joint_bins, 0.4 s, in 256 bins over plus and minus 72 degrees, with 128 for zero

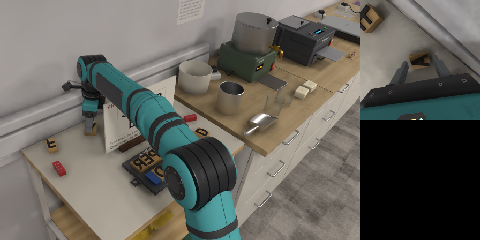R joints 9 30 70 6 77 117, 948 -118 37, 6 9 -99, 80 -60 0, 63. Camera 149 295 759, 53 -59 -61, -68 -73 11

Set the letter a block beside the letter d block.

128 128 129 128 127 128 40
